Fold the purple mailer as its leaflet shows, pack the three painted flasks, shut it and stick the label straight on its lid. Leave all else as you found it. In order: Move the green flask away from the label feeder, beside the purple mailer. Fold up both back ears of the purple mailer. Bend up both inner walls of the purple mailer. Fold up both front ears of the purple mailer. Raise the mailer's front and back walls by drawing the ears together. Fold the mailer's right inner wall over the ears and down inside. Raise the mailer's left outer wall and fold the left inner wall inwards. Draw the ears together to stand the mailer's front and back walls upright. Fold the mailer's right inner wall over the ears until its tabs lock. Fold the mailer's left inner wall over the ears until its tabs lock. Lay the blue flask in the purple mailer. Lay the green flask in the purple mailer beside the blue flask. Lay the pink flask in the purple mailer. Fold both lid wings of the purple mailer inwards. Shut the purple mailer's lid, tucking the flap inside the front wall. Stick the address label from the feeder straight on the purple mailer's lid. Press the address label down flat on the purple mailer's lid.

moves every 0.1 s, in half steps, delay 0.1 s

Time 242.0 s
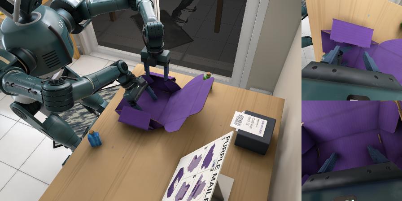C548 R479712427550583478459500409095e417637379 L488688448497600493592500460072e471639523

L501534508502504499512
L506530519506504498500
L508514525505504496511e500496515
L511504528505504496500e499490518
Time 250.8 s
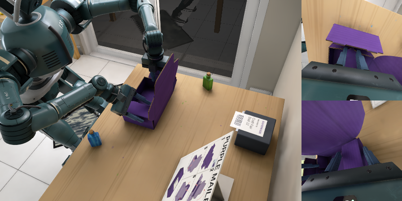C548 R477697408574567492462531413067e394638354 L489700454500600498593500463027e472643527

R500520494479500511491
R500520494479500511500
R500522496479500511500e527486524
R501516497485500506500
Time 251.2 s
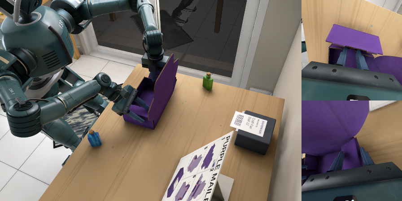C548 R476700407568570481460514409050e399636358 L489700454500600498593500463027e472643527

hold
hold
R502502499500500500494
hold
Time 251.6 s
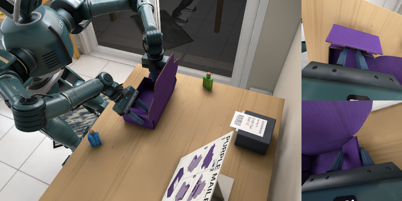C548 R476702407567571476460507409050e402635361 L489700454500600498593500463027e472643527

hold
hold
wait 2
R502508499495500504497
R503516497491500506490
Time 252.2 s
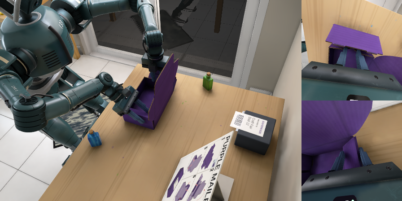C548 R476702407567570476460507409044e402635361 L489700454500600498593500463027e472643527

R501518493491500504500
R501518491494500502490
R498514490
R499510492501500502490
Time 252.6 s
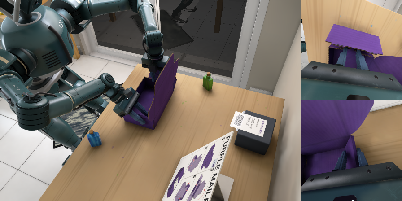C548 R476705405565571472460500409027e404636362 L489700454500600498593500463027e472643527

R498508490
R500504494
R500504496500500500497
L502522504
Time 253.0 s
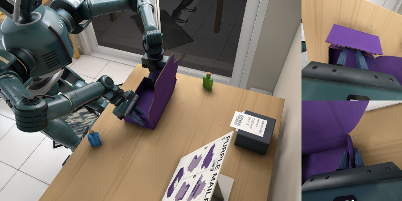C548 R475706404565571472460500408017e403636361 L489700454500600498593500463027e472643527

R501502497
R501502497500500500493
hold
hold
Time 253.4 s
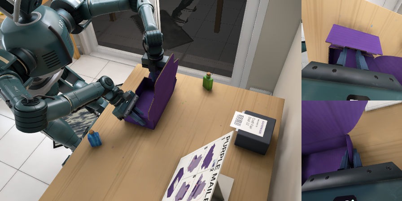C548 R475706403565571472460501408009e402636361 L489700454500600498593500463027e472643527

hold
hold
R502504499
R502506499
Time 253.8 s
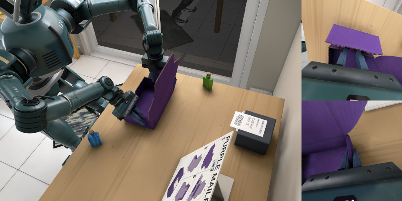C548 R475706403565571472460501408009e402636361 L489700454500600498593500463027e472643527

R502512499
R502518499
R502526499
R502536499
